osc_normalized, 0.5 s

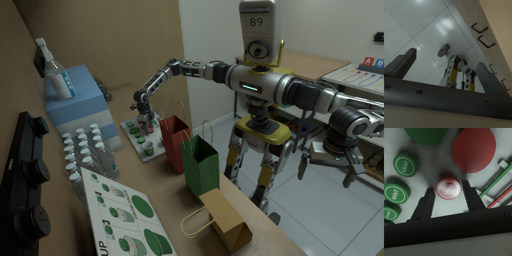R 423 -452 924, 0 0 -100, -82 -58 0, 50. L 291 396 1072, 0 0 -100, 50 -87 0, 110. Base. Camera 818 458 1574, -50 -65 -57, -74 66 -9

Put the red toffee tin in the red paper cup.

[0.001, 0.014, 0.174, -0.001, -0.001, 0.014, 0.32, 0.000, 0.000, 0.000, 0.000, 0.000, 0.000, -1.00, 0.000, 0.000, 0.000]
